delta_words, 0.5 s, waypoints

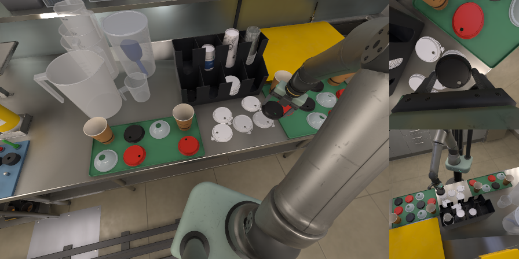R 347 566 429, -9 99 9, 80 13 -59, 88. Base. Head 20 60. Camera 672, 0 87 50, 100 0 0

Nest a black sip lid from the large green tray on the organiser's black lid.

R left 185 up 47 away 39 tipaway 3 cw 22 tipleft 3 close 6 B500500500
